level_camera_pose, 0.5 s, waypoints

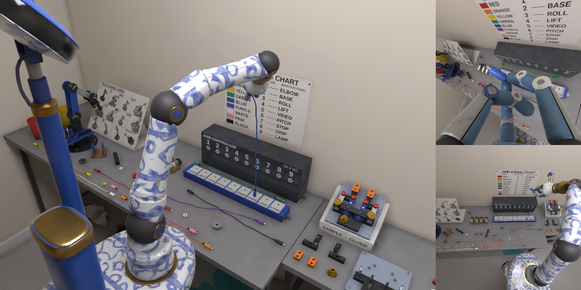R 121 499 1163, -9 67 74, 55 65 -52, 14, tips 0 28 102, 8 1 143, -9 1 143. Base. Camera 1841, 0 53 85, 100 -1 0
R530625541491567574555565448014t500500500i500500500m500500500 B500500500

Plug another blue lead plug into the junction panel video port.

R532625490485566573547570446000i487499494m513499494
